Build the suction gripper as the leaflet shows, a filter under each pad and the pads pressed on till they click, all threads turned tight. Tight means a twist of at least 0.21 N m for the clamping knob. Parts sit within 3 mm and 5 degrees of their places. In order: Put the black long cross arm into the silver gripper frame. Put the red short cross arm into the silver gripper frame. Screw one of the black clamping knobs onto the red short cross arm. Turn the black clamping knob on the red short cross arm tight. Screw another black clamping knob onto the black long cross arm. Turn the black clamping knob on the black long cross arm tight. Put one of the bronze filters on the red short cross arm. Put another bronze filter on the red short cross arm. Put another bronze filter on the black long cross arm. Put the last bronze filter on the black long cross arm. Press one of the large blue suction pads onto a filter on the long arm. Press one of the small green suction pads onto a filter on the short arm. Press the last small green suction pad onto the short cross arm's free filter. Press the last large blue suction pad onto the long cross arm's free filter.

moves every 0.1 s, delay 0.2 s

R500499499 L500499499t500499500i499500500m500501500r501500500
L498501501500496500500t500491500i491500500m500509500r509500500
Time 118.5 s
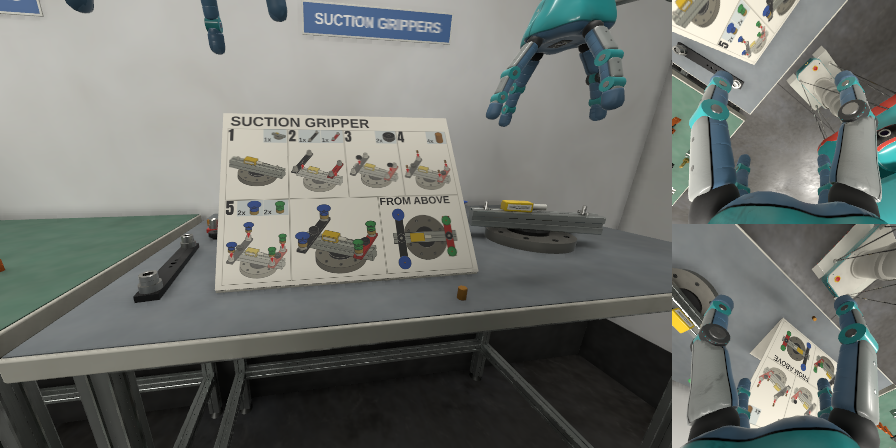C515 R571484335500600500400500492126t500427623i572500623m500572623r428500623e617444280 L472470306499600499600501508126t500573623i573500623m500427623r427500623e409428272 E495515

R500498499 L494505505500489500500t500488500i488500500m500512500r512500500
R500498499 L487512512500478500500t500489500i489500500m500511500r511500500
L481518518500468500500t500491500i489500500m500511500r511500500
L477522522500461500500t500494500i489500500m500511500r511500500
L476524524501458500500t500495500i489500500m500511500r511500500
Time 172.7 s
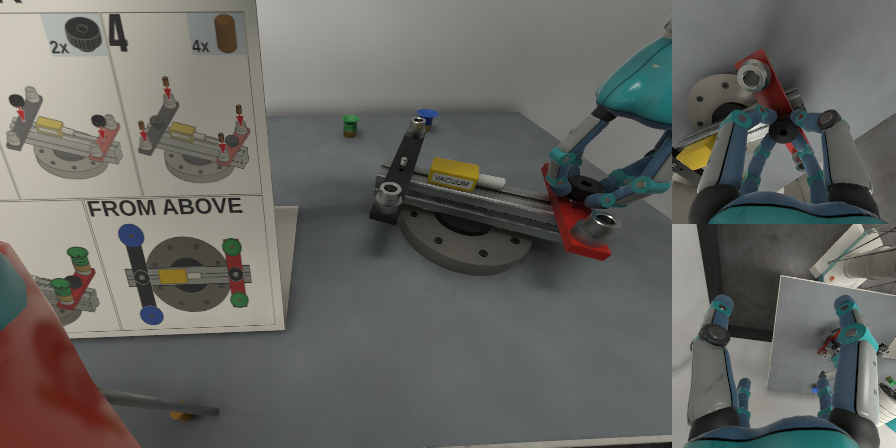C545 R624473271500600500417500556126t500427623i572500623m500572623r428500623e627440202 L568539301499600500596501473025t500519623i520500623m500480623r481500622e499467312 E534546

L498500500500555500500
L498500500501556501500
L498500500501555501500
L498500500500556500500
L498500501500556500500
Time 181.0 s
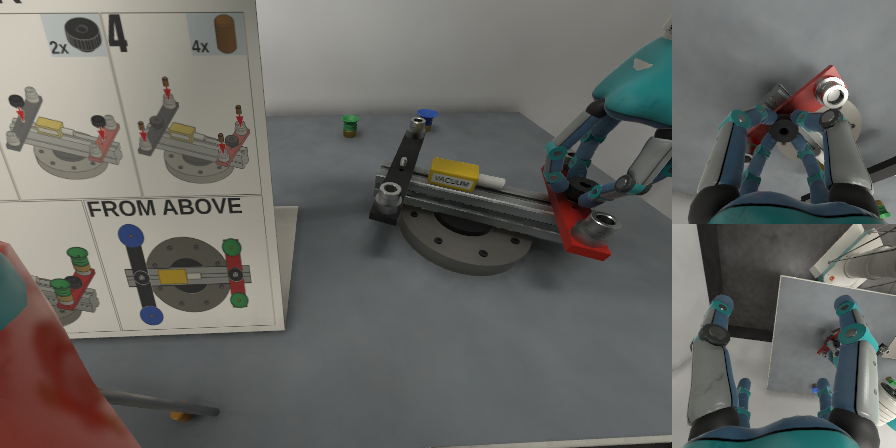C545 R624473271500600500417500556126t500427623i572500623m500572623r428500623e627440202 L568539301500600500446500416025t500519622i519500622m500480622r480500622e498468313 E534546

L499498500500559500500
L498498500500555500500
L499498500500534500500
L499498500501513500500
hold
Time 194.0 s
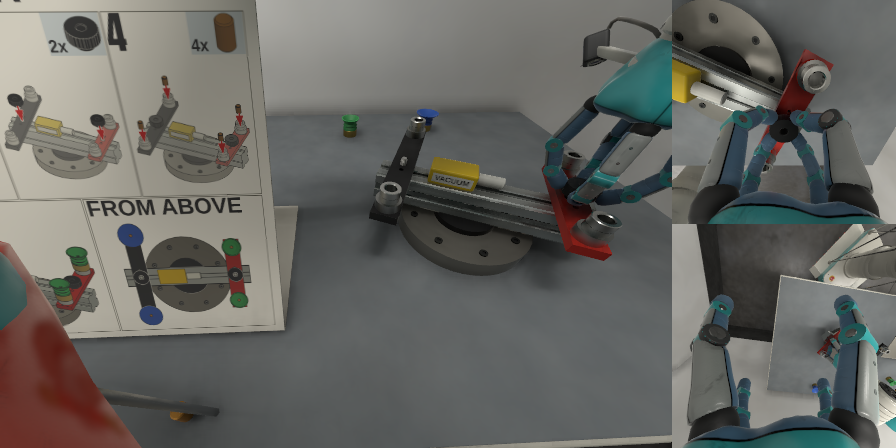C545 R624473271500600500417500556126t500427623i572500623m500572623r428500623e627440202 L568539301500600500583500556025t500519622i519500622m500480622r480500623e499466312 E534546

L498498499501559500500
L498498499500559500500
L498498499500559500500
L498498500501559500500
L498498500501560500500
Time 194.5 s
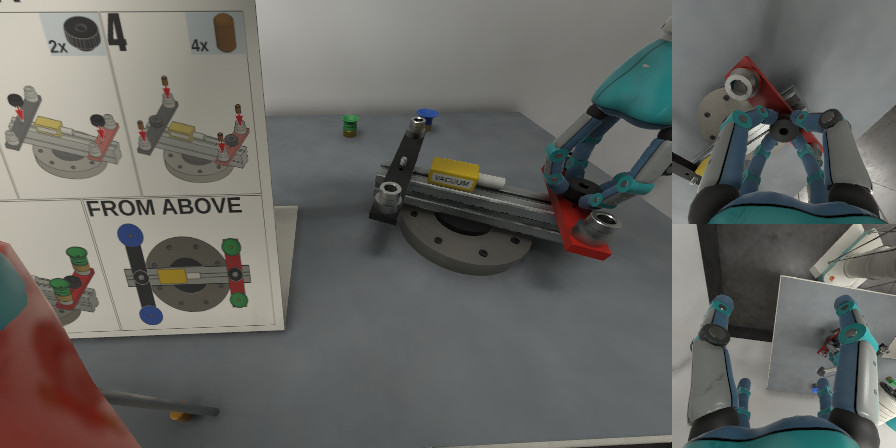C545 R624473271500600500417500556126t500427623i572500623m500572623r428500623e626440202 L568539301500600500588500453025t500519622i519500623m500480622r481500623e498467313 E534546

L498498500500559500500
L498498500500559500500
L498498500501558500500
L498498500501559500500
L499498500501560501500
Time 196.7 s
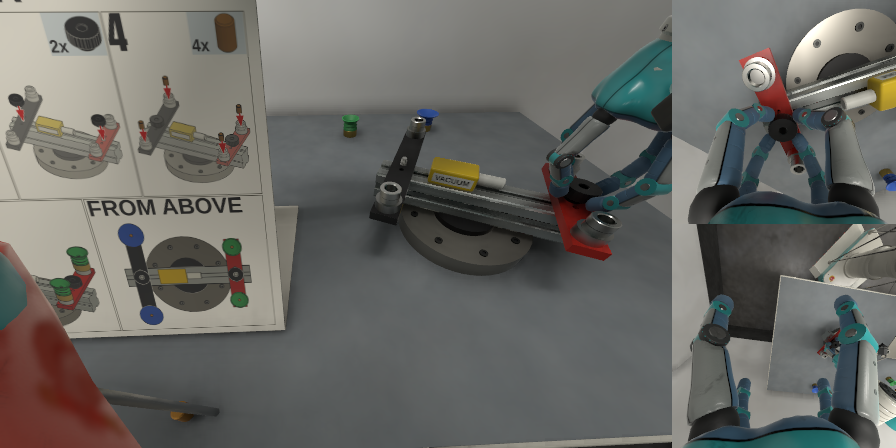C545 R624473272500600500417500556126t500427623i572500623m500572623r428500623e627440202 L568539302499600500400499496033t500523622i523500623m500476623r477500623e498469313 E534546

Lt500501500r498500500
L499498499500496500500t500502500m500499500
L499498499500477500500t500502501i501500500
L500498499501456500500
L500497499500446500500i501500500
L500497499500444499500
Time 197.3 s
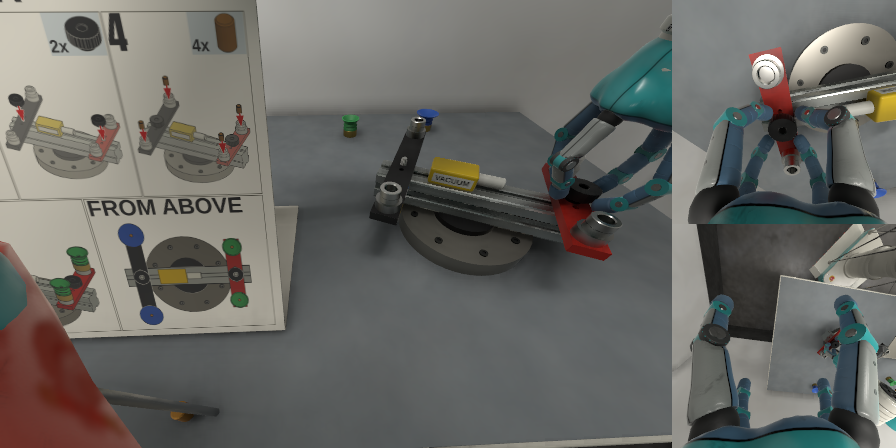C545 R624473272500600500417500556126t500427623i572500623m500572623r428500623e627440202 L568539302499600500407499464038t500526623i526500623m500475623r474500623e498469313 E534546

L499498499500443499500m500499500
L499499499500444500500
L499498500500443500500
L500498499500443500500
L500498499500444500500
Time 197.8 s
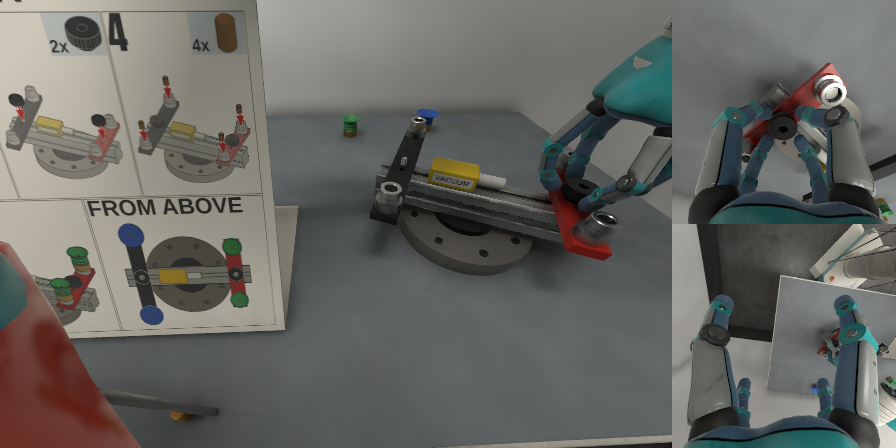C545 R624473271500600500417500556126t500427623i572500623m500572623r428500623e627440202 L568539301500600500485500401039t500526623i526500623m500474623r474500623e498468313 E534546

L499499499500444500500
L499499499500444499500
L500498500500444499500
L500498500500444500500
L499499499500444500500
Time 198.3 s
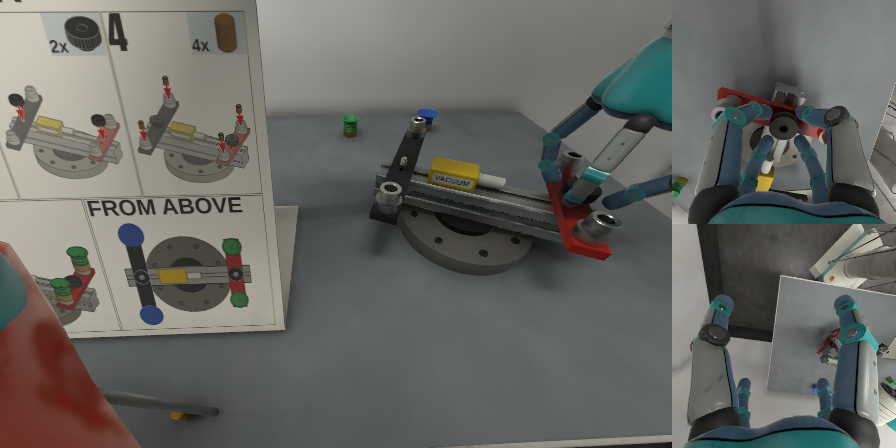C545 R624473272500600500417500556126t500427623i572500623m500572623r428500623e627440202 L568538301500600500578500437039t500526623i526500623m500474623r474500623e498467313 E534546

L499499499500443500500
L499498499500443500500
L500498499500444500500
L500499499500444500500
L499499499500444500500
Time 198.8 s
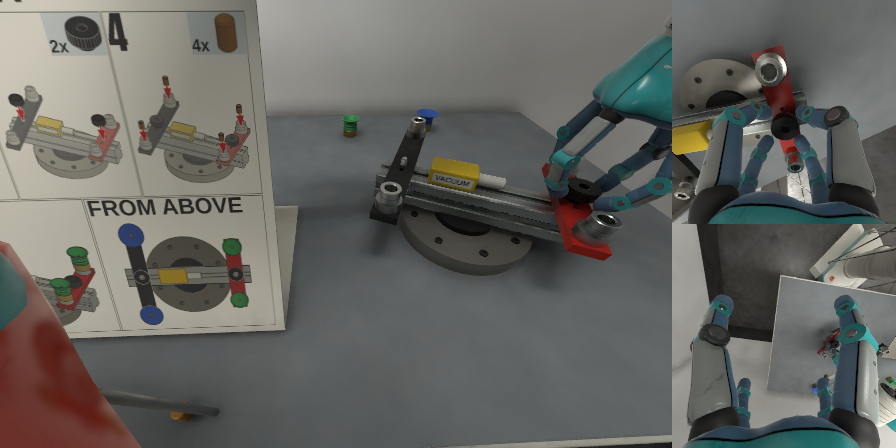C545 R624473272500600500417500556126t500427623i572500623m500572623r428500623e627440202 L568538301500600500593500535039t500526623i526500623m500474623r474500623e499466313 E534546

L499498499500443499500
L499498500500444499500
L500499500500444500500t500495500i495500500m500503500r504500500
L500500499500444500500t500494500i494500500m500504500r505500500
L500500499500447500500t500494500e503495497
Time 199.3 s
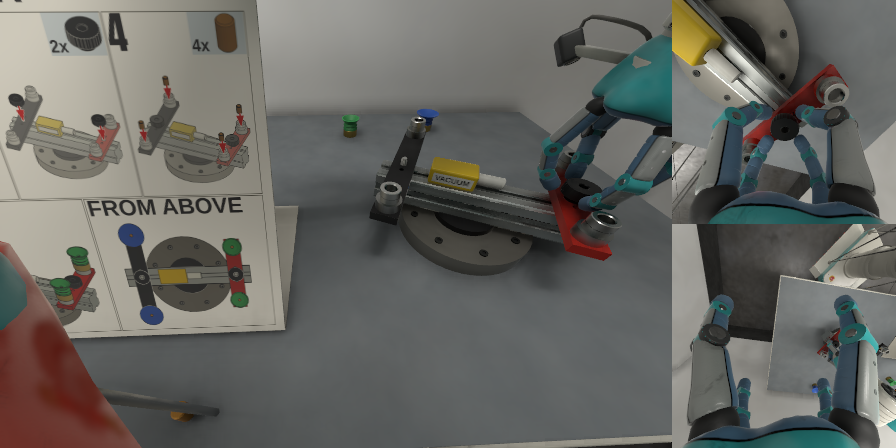C545 R624473272500600500417500556126t500427623i572500623m500572623r428500623e627440202 L568539302500600500527500596039t500526623i526500623m500474623r474500623e499465313 E534546

L499499499499467500500t500495500i494500500m500504500r505500500
L499499499i498500500m500504501r505500500
L499499499500498500500t500499499i499500499m500502500r500500499
L499499499500504500500t500492496i488500495m500510496r511500495
L499499499500525500500t500485493i479500489m500519490r520500490
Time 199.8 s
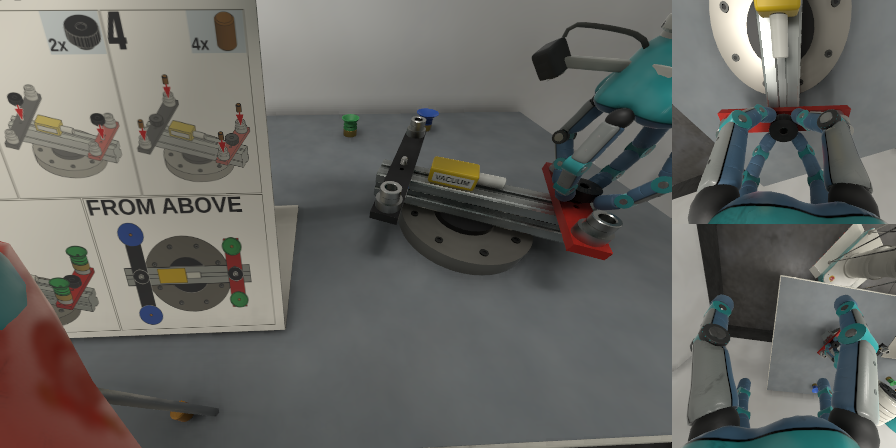C545 R624472271500600500417500556126t500427623i572500623m500572623r428500623e627440202 L568539302500600500466500594029t500520624i521500624m500477624r479500624e500463312 E534546

L499499499500547500500t500482491i475500486m500523487r525500487
L500499499501557500500t500481490i474500485m500525486r527500485
L500499498501558500500t500483490i476500486
L499498498500559500500t500484491i477500487m500524487r525500486
L499498498500559500500r525500487
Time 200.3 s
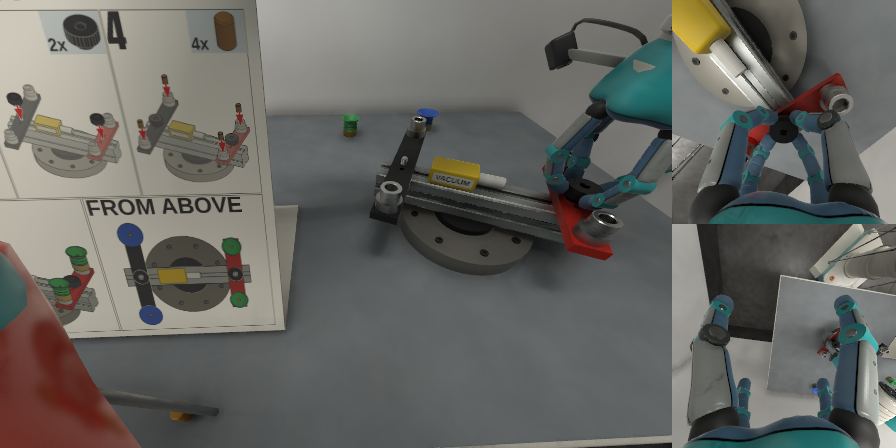C545 R624472272500600500417500556126t500427623i572500623m500572623r428500623e627440202 L568539302500600500543500590026t500518623i518500622m500479623r479500623e499464312 E534546

L499498498500559500500
L498498498500560500500
L498498498500560500500
L498499498501559500500
L497499498501559500500m499524487r526500486
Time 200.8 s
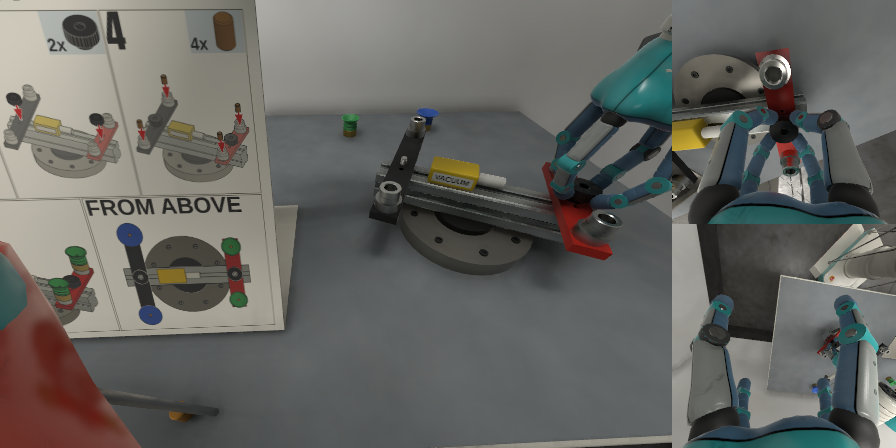C545 R624473271500600500417500556126t500427623i572500623m500572623r428500623e626440202 L568539302500600499600500502026t500518623i518500622m500479623r479500623e499466313 E534546

L497498499501560501500
L497498499500560501500
L497499500500559500500
L497499500500559500500
L497498500501560500500m499524486r525500486
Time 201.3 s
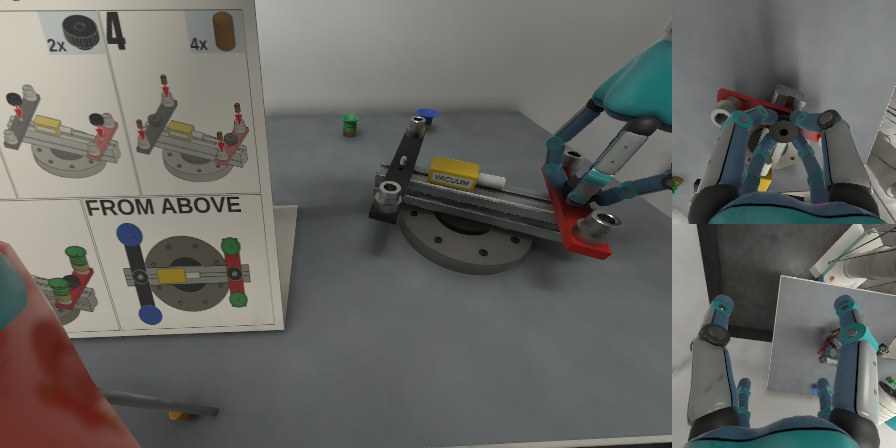C545 R624472271500600500417500556126t500427623i572500623m500572623r428500623e626440202 L568539301500600499548499412026t500518623i518500623m500479623r480500623e499468313 E534546

L497498501501560500500m499524486
L498499501501559500500m499524486
L498499501501560500500m499524487
L499498501501560500500t500483491m499523487
L499498501500560501500i476500486m499523487
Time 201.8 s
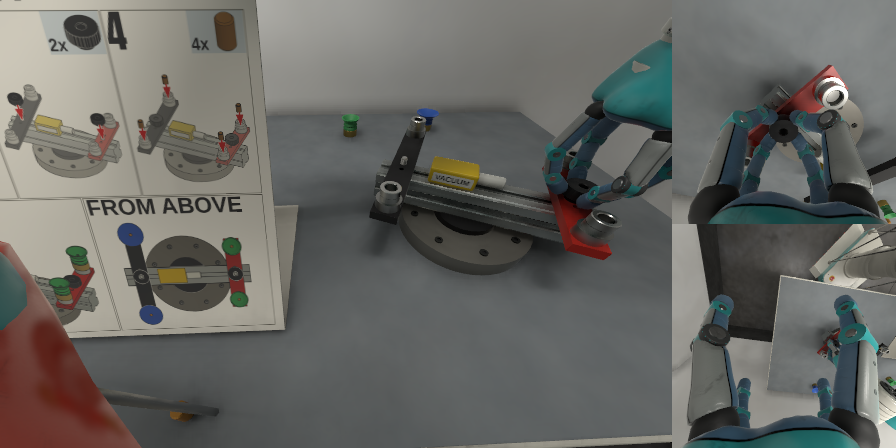C545 R624472271500600500417500556126t500427623i572500623m500572623r428500623e627440202 L568539301500600500453500412025t500518623i519500623m500480622r480500622e498468313 E534546

L499499501500556501500m499523487
L499499500500537500500i475500486m499523487
L500498500501515499500i474500485m499525486r525500486
Lm499525486
Lm499524486
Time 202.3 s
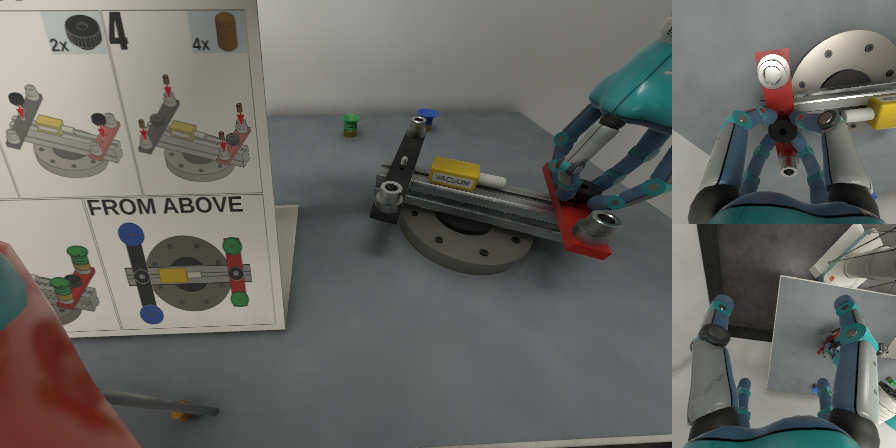C545 R624472271500600500417500556126t500427623i572500623m500572623r428500623e627440202 L568539301500600499403500477025t500518623i519500623m500479622r481500622e498469313 E534546

L500498500500501500500t500487494i480500490m499519491r519500491
Lt500496498i493500497m500507497r507500497
Lt500501500i501500500m500499500r499500500
Lt500502500i502500500m500498500r498500500
Lt500503500i503500500m500497500r497500500
Lt500503500i503500500m500496500r496500500
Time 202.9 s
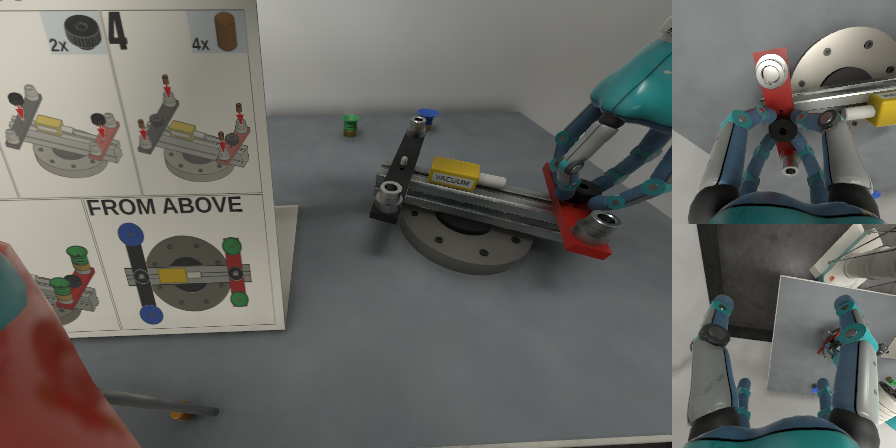C545 R624472272500600500417500556126t500427623i572500623m500572623r428500623e627440202 L568539301500600500402500478028t500520623i521500623m500478622r480500623e498469313 E534546

L499499499t500506499i505500499m500495500r495500500
Lt500505500i504500500m500497501
Lt500503500
hold
hold
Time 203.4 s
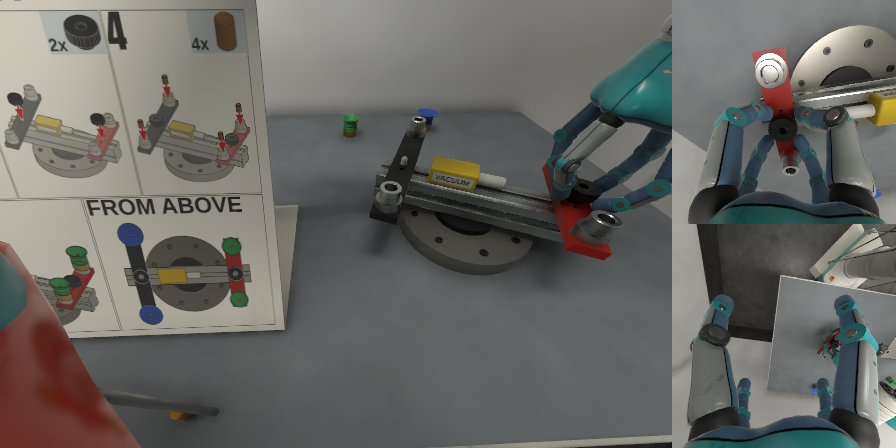C545 R624472271500600500417500556126t500427623i572500623m500572623r428500623e627440202 L568539301500600500402500479040t500526623i526500623m500473623r474500623e498469313 E534546

hold
L498486500500499500500
L493475502500498500500t500504500i504500500m500496500r496500500
L480472510500493500500
L466478517500487500500
L457488522500483500500
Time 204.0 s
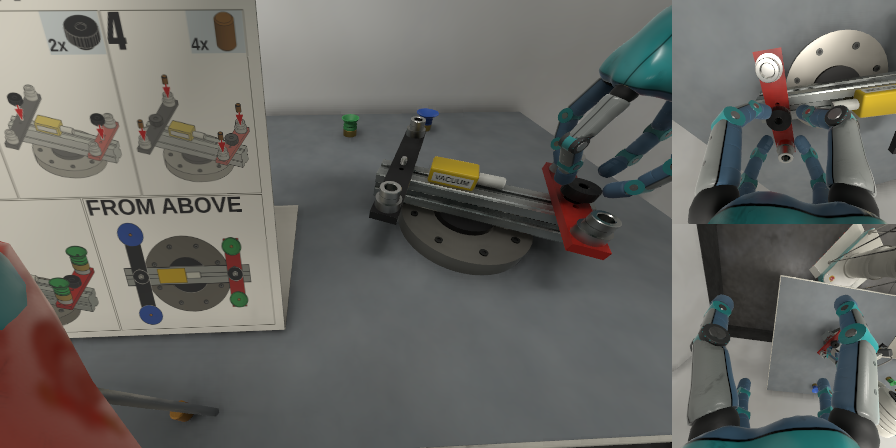C545 R624472271500600500417500556126t500427623i572500623m500572623r428500623e627440202 L566533302500600500403500477043t500528623i528500623m500472623r472500623e497466315 E534546

L453498524500482500500
L452502524499482500500
L453501524499482500500
L452501524500482501500
L452502524500482501500
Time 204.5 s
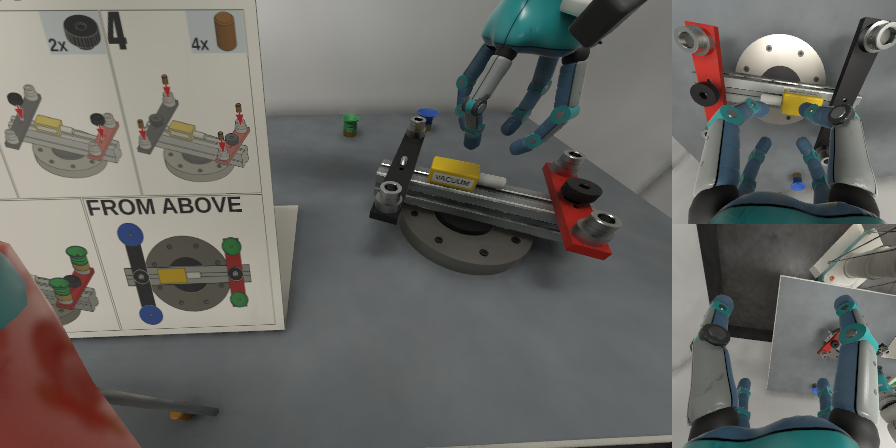C545 R624472271500600500417500556126t500427623i572500623m500572623r428500623e627440202 L540530317500600500417500444048t500530623i531500623m500469623r470500623e471460333 E534546

L453502524500482500500e453495512
L453502525500482500500e455492508
L452502525500482500500e455493505
L452501524500482501500e452498503
L453500524500482500500e454496499
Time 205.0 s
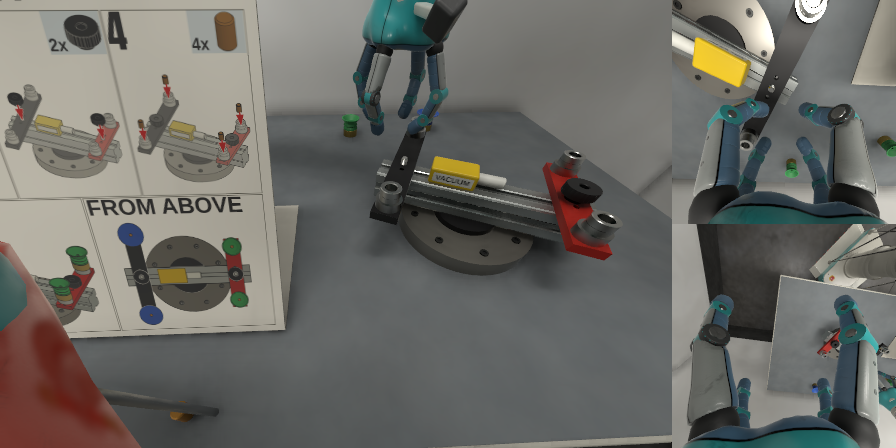C545 R624472271500600500417500556126t500427623i572500623m500572623r428500623e627439202 L517531329500600500438500422048t500530623i531500623m500469623r470500623e451457339 E534546

L452503524500482500500
L452502524500482500500
L452500524500482500500
L450502520500482501500
L450502517500481501500
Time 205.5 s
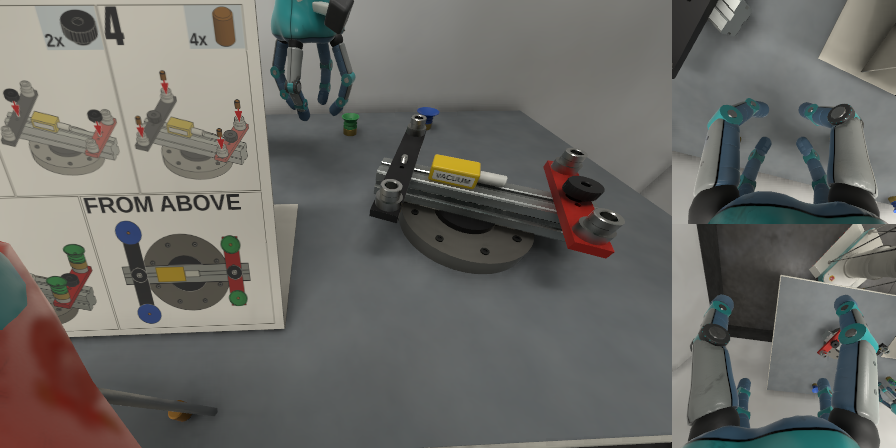C545 R624472272500600500417500556126t500427623i572500623m500572623r428500623e627439202 L489532344500600500470500404048t500530623i531500623m500469623r470500623e421454337 E534546

L449503513500481500500
L447503509500481500500
L446503504500481500500e462490478
L446503499500481500500e465488476
L447503495500481500500
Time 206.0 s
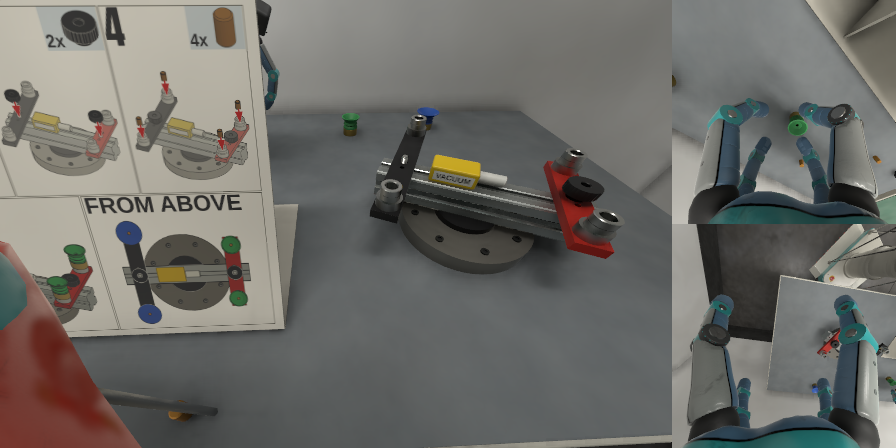C545 R624472272500600500417500556126t500427623i572500623m500572623r428500623e627440202 L461535350500600500506500400048t500530623i531500623m500469623r470500623e399451327 E534546

L447504492500482500500
L447503490500482500500
L448503489500482500500
L448503488500482500500
L448504489500482500500
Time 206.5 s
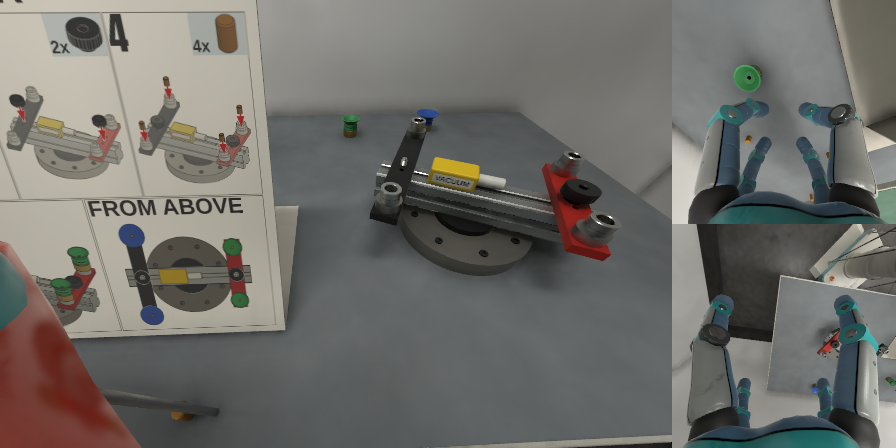C545 R624473271500600500417500556126t500427623i572500623m500572623r428500623e627440202 L433538347500600500539500408048t500530623i531500623m500469623r470500623e382446311 E534546

L448504489500482500500
L447503489500482500500
L447503489500482501500
L447504489500482501500
L448504489500482500500
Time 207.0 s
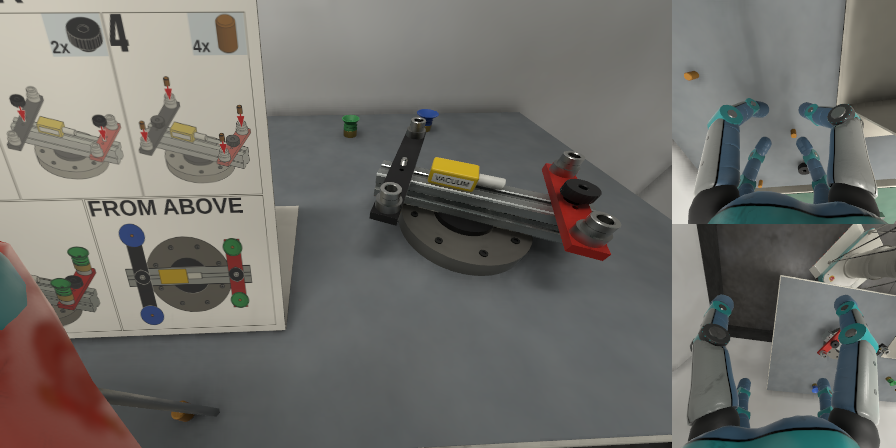C545 R624473271500600500417500556126t500427623i572500623m500572623r428500623e627440202 L405540341500600500568500427048t500530623i531500623m500469623r470500623e374439295 E534546

L448504489500482500500e494495481
L448503489500483500500
L448503489500483500500
L448505489500482500500
L454507490500484500500
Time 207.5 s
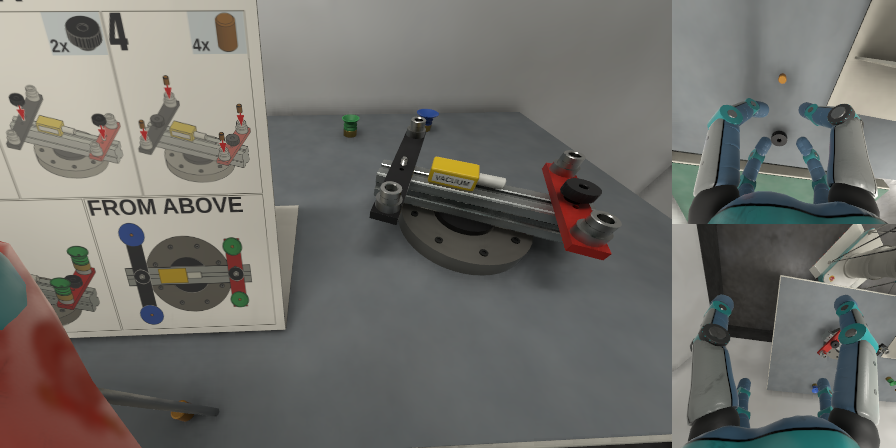C545 R624473271500600500417500556126t500427623i572500623m500572623r428500623e627440202 L376542335500600500588500453048t500530623i531500623m500469623r470500623e371436286 E534546

L468512493500489500500
L483515497500494500500
L493511499500498501500
hold
hold
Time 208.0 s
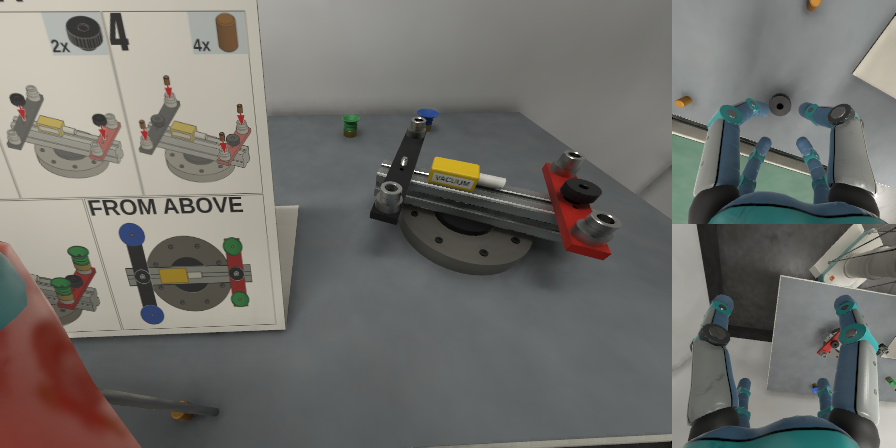C545 R624473272500600500417500556126t500427623i572500623m500572623r428500623e627440202 L362549332500600500595500470048t500530623i531500623m500469623r470500623e371438288 E534546

hold
hold
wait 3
L501499500
hold
hold
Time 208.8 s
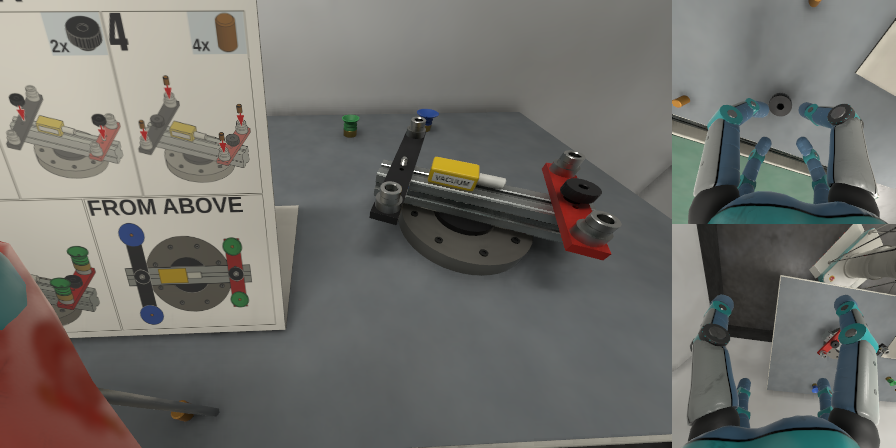C545 R624473271500600500417500556126t500427623i572500623m500572623r428500623e627440202 L362549332499600500595500469048t500530623i531500623m500469623r470500623e371438289 E534546

L500499499
hold
L500500500
L501507502
L502514505
L502517505
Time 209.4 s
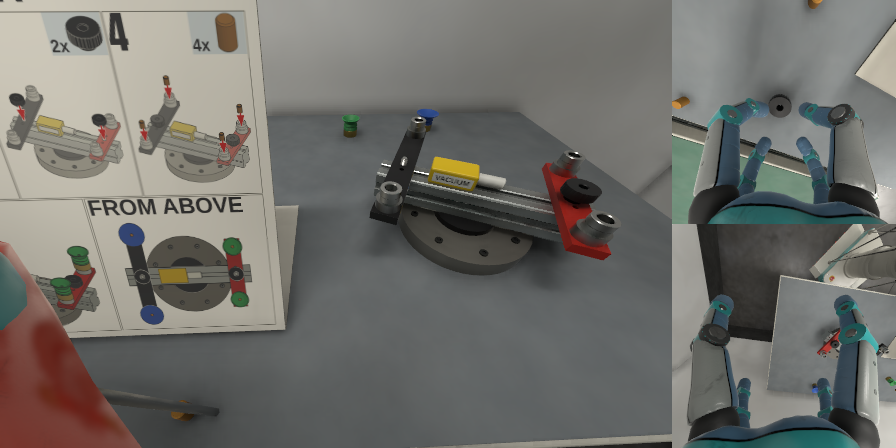C545 R624473271500600500417500556126t500427623i572500623m500572623r428500623e627440202 L362550333499600500595501469048t500530623i531500623m500469623r470500623e371439290 E534546

L502517504
L501514501
L500510500
L499504499
hold
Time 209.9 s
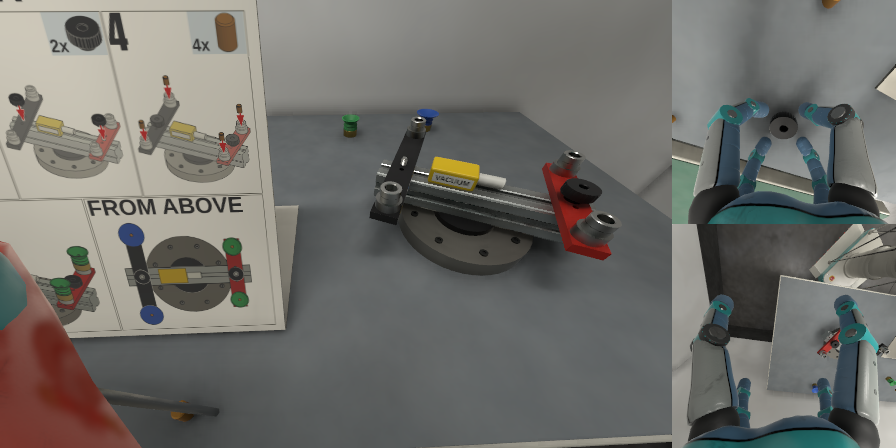C545 R624473271500600500417500556126t500427623i572500623m500572623r428500623e627440202 L363559334499600500595500469048t500530623i531500623m500469623r470500623e373443298 E534546

L500499499
Lt500496500i495500500m500504500r503500500
Lt500488500i488500500m500512500r511500500
Li488500500m500512500
Lt500496500i497500499m500504499r504500500
Lt500494497i489500496m500510496r509500497
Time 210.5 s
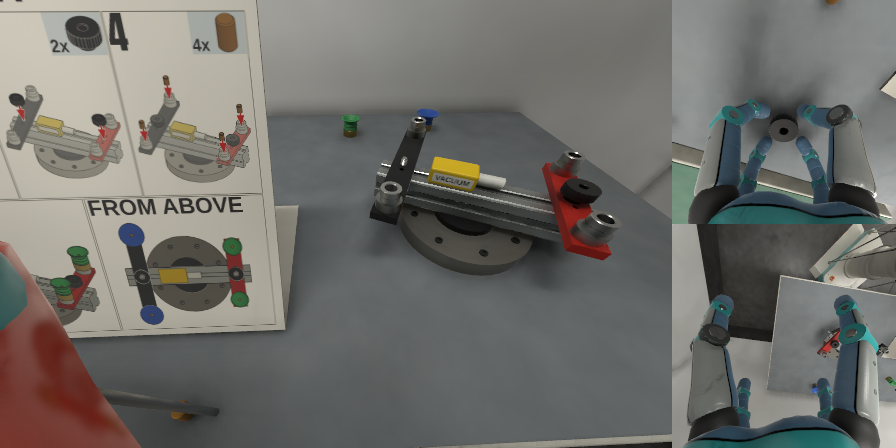C545 R624473271500600500417500556126t500427623i572500623m500572623r428500623e627440202 L363559334499600500595500469041t500527623i527500623m500472623r472500623e373443298 E534546

Lt500487493i480500490m500520490r518500491
Lt500480489i472500484m500528484r528500484
hold
hold
Lr525500486
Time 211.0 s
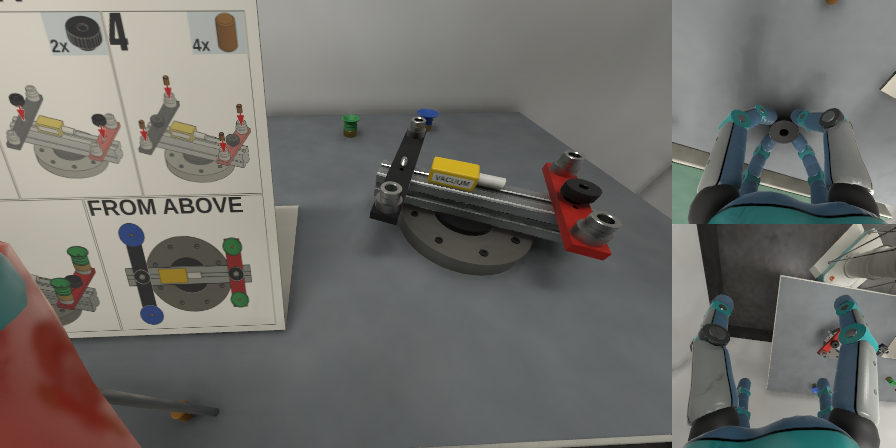C545 R624473271500600500417500556126t500427623i572500623m500572623r428500623e627440202 L363559334499600500595500469025t500519622i519500622m500480622r480500622e373443298 E534546

hold
hold
L502486500500499499500
L507474502500497499500e497485485
L521470507500490500500
L536475512500482500500
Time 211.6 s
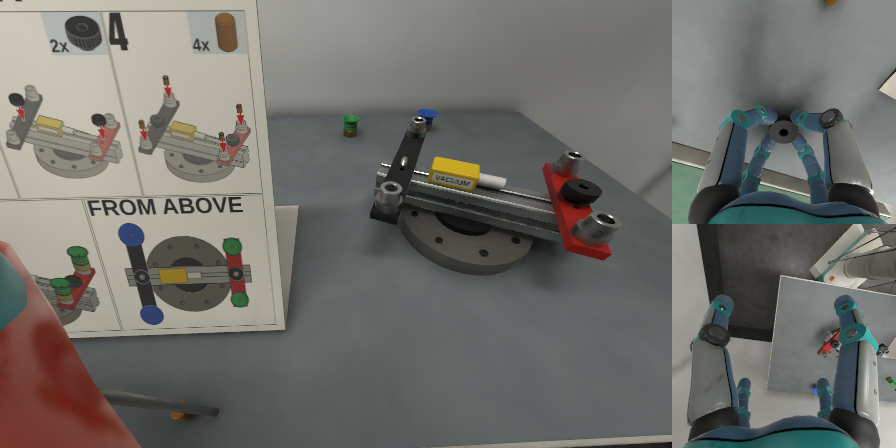C545 R624473272500600500417500556126t500427623i572500623m500572623r428500623e627440202 L364556335500600500596500471025t500519622i519500622m500480622r480500622e373440294 E534546

L547480518500478500500
L550484518500476500500
L551485518500476499500
L550485518500476499500
L550486518500475500500
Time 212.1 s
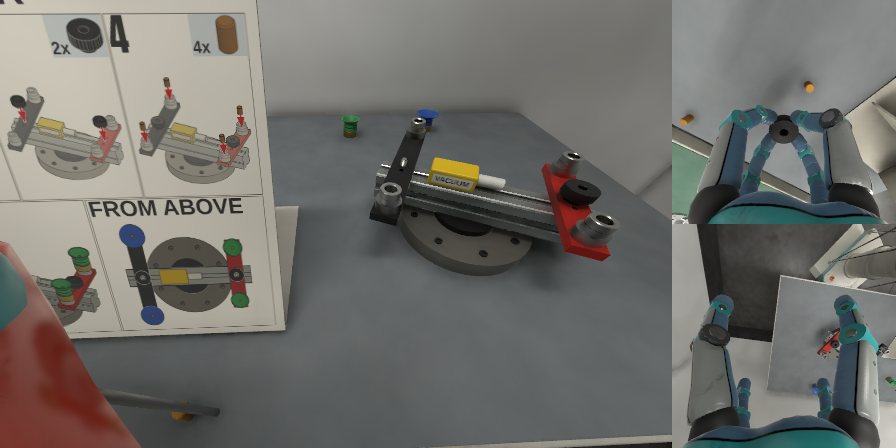C545 R624473271500600500417500556126t500427623i572500623m500572623r428500623e627440202 L383546341499600500600501501025t500519622i519500622m500480622r480500622e373438294 E534546

L550486518500475500500
L550486517500476499500
L550485517500476499500
L550485517500475499500
L551486517500475500500
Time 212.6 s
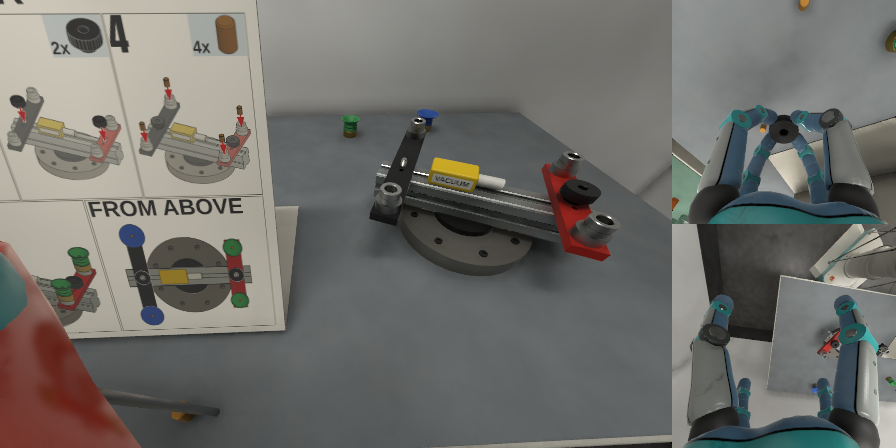C545 R624473272500600500417500556126t500427623i572500623m500572623r428500623e627440202 L412538352500600500588500547025t500519622i519500622m500480622r480500622e378443305 E534546

L552487515500475500500
L552487511500475500500e524510528
L553488505500474499500
L554489499501473499500
L554493491500473500500
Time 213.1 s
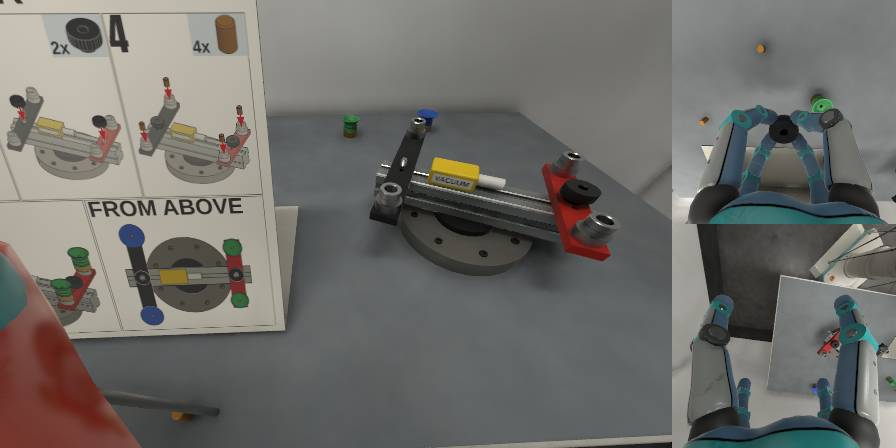C545 R624473271500600500417500556126t500427623i572500623m500572623r428500623e627440202 L440531360500600500558500582025t500519622i519500622m500480622r480500622e389449319 E534546

L552494486500473500500
L551496481500473500500
L549497477500474499500
L549498473500475499500
L549498472500475500500
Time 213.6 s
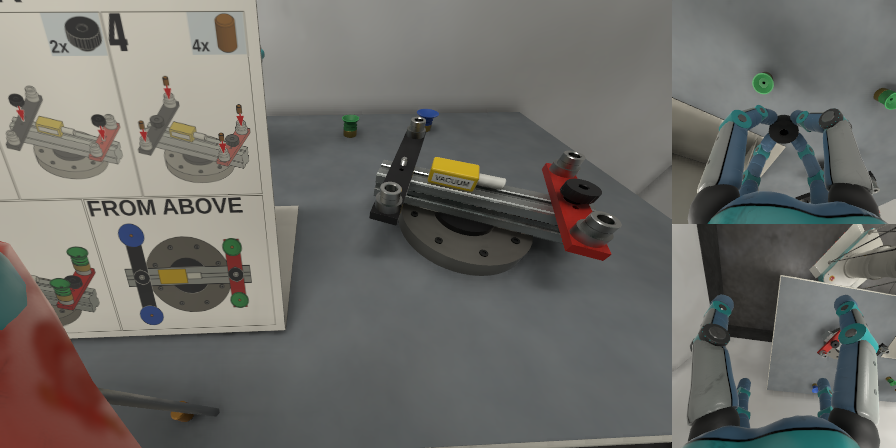C545 R624473271500600500417500556126t500427623i572500623m500572623r428500623e627440202 L469528353500600500512500599025t500519622i519500622m500480622r480500622e405454331 E534546

L548499472499475500500i474501485m499526485r525501485e540504515
L548499473499475499500
L548499473500475499500
L547498473500475500500
L547498472500475500500
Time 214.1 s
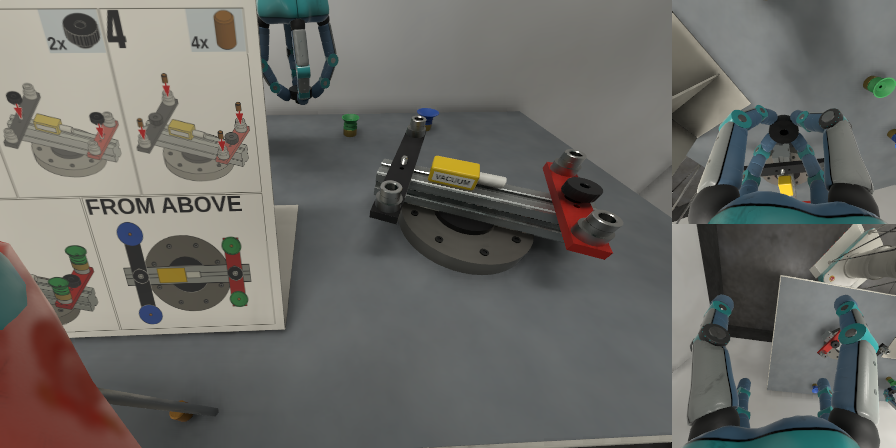C545 R624472271500600500417500556126t500427623i572500623m500572623r428500623e627440202 L492527340500600500471500596025t500519622i519500622m500480622r480500622e422456337 E534546

L548499472500475500500
L546500473500476499500
L543501475500477499500
L530508482500484499500
L516514490500491500500
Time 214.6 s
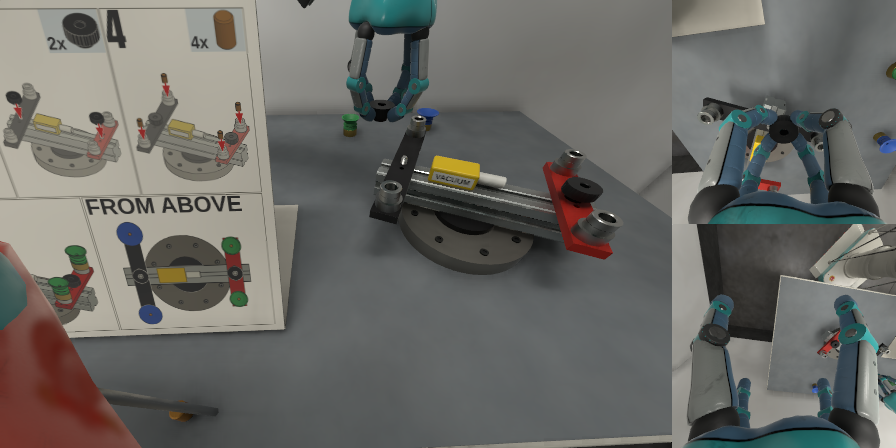C545 R624472272500600500417500556126t500427623i572500623m500572623r428500623e627440202 L518528325500600500432500573025t500519622i519500622m500480622r480500622e448460339 E534546

L505511496
hold
L499499499500500499500
hold
Li475501485m499526485r525501485
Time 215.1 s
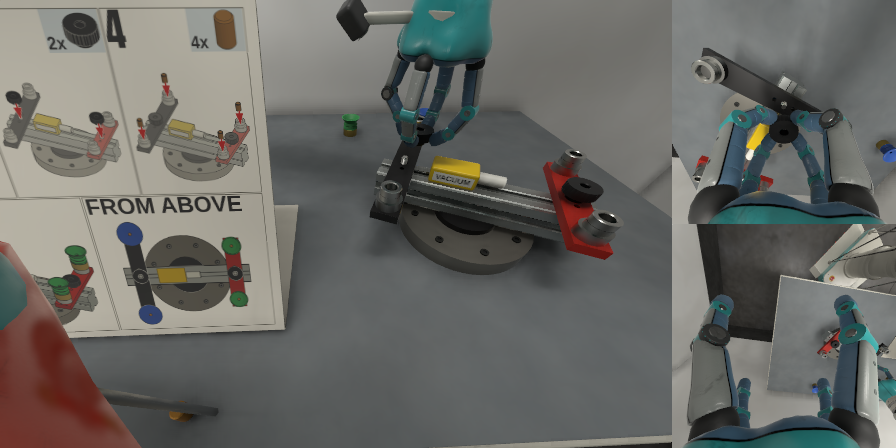C545 R624472271500600500417500556126t500427623i572500623m500572623r428500623e627440202 L527532320500600500421500561025t500519622i519500622m500480622r480500622e458464337 E534546

Li475501485m499526485r525501485
Li475501485m499526485r525501485
Li475501485m499526485r525501485
Li475501486m499526486r525501485
Li475501486m499526486r525501485
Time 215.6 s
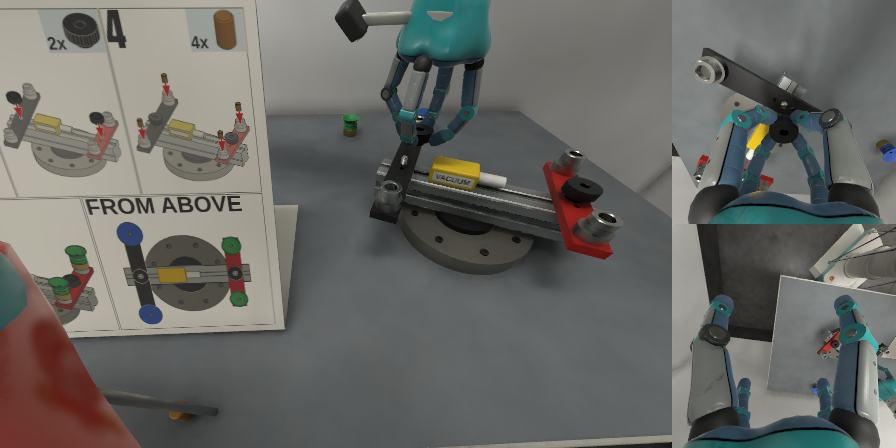C545 R624472271500600500417500556126t500427623i572500623m500572623r428500623e627440202 L527532320500600500421500561025t500519622i519500622m500480622r480500622e458464337 E534546

Li475501486m499526486r525501485
L499498500i474501485m499526485r525501485
Li474501486m499526485r525501485
Li475501486m499526485r525501485
L499499499i475501485m499526485r525501485
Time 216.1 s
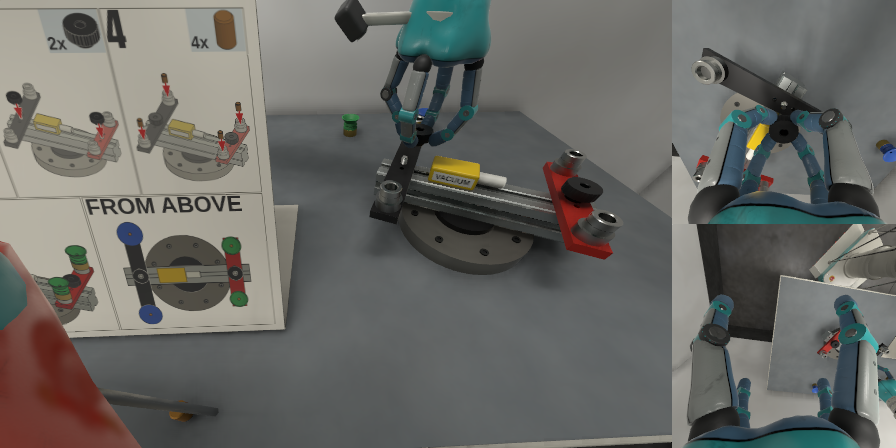C545 R624472271500600500417500556126t500427623i572500623m500572623r428500623e627440202 L527532321500600500421500561025t500519622i519500622m500480622r480500622e458464337 E534546

Li474501485m499526485r525501485
L497500499i474502485m499526485r525501485
L493503498i474502485m499526485r525501485
L491504498499500500500i474502485m499526485r525502485
L494504498i474502485m499526485r525502485
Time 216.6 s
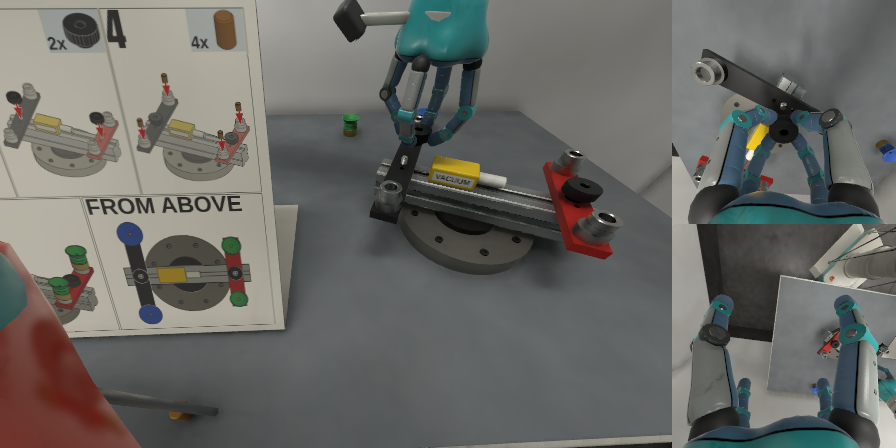C545 R624472271500600500417500556126t500427623i572500623m500572623r428500623e627440202 L526533320500600500421500561025t500519622i519500622m500480622r480500622e457464338 E534546

L498503499i474502485m499526485r525502485
L499503499i474502485m499526485r525502485
L499504499i474502485m499526485r525502485
L499504499i474502485m499526485r525502485
L500504499i474502485m499526485r525502485
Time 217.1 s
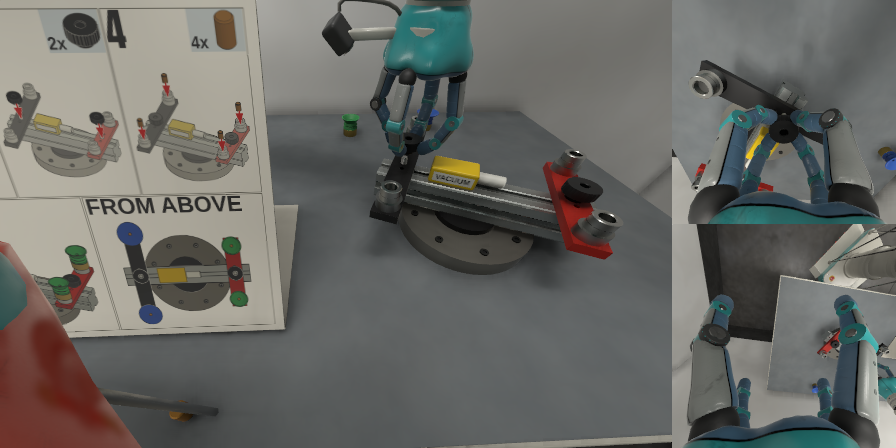C545 R624472271500600500417500556126t500427623i572500623m500572623r428500623e627440202 L524536320500600499421501561025t500519622i519500622m500480622r480500622e455466338 E534546

L500504499i474502485m499526485r525502485
L500503499i474502485m499526485r525502485
L499501499i474502485m499526485r526502485
L499500499i475502485m499526485r526502485
Li475502485m499526485r526502485
